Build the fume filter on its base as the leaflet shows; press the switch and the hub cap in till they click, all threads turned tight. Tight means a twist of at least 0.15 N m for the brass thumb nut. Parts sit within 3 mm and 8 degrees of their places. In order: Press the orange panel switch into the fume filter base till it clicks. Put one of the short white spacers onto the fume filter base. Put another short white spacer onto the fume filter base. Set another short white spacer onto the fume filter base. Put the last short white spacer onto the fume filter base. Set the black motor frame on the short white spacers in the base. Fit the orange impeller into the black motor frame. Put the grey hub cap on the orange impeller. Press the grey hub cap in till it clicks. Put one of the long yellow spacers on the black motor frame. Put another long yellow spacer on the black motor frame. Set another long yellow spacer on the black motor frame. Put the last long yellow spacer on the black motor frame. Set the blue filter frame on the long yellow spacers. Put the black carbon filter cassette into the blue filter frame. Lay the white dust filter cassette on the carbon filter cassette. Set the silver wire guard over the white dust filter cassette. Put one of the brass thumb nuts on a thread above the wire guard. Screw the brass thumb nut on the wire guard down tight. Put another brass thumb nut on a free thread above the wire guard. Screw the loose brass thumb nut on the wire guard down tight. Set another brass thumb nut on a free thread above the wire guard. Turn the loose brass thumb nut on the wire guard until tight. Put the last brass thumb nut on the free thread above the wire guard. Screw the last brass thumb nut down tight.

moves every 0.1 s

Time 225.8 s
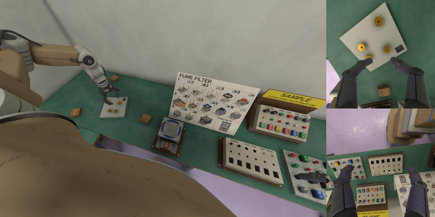C554 R610583246500600500412500547126t500426646i500574647e628503196 L419638365502600506548494588042t500531646i500473647e392537324 E528555

L451505527496477501500t500497499i500510498
L459507523497481502500t500496500i500501500
L470508517498486502500t500494499i500507498
L480510511500491502500t500497501i500497501
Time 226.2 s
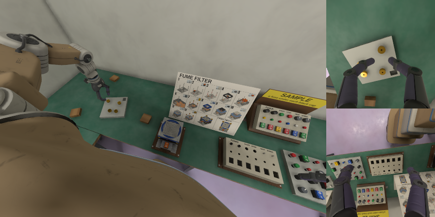C554 R610583246500600500412500547126t500426646i500574647e628503196 L401642376501600500520500598030t500526645i500479645e399541328 E528555

L488510505500495501500
L495509501
L498505500
L500501499
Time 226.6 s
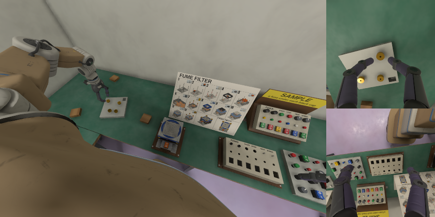C554 R610583246500600500412500547126t500426646i500574647e627503196 L398645377500600500517500598033t500526646i500476647e403545330 E528555

L500499498
hold
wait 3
L501497498
hold
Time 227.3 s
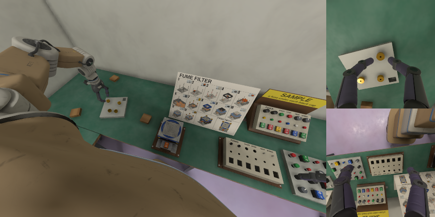C554 R610583246500600500412500547126t500426646i500574647e627503196 L399645377500600500518500598033t500526646i500475647e402545330 E528555

hold
hold
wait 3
L501504498
L502510498
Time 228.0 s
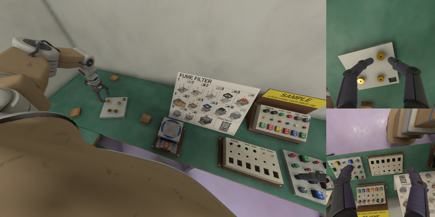C554 R610583246500600500412500547126t500426646i500574647e627503196 L399647377500600500518500598033t500526646i500475647e402545330 E528555

L502513499
L501512499t500494500i500505500
L500508499
L500505498t500494500i500505500
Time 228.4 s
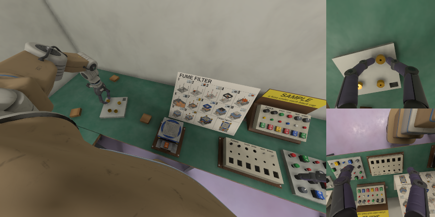C554 R610583246500600500412500547126t500426646i500574647e627503196 L399652377500600500518500598024t500520646i500479647e405549331 E528555

Lt500494500i500505500
Lt500494500i500505500
Lt500498499i500502499
Lt500494497i500511496
